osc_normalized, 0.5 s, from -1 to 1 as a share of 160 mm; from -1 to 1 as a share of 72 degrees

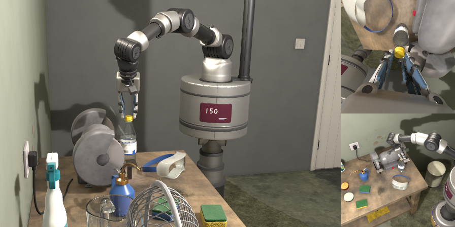R 491 -355 225, -34 -3 -94, 10 -99 0, 31. Camera 2043 -126 622, -97 -4 -25, -5 100 3

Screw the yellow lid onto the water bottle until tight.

[0.003, 0.001, 0.031, -0.001, -0.004, 0.000, 0.17]
